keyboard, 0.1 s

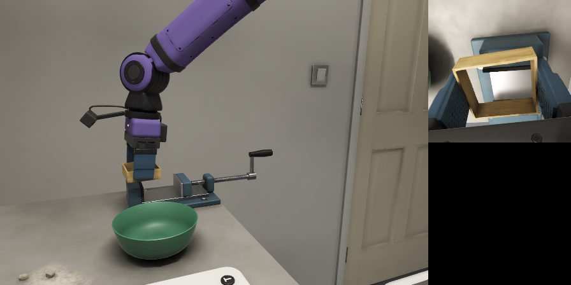R -153 178 590, -10 99 -5, -42 1 91, 69. Camera 1176, 0 21 98, 100 0 0

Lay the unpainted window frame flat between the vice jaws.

> d8 f3 w7 e1 x10
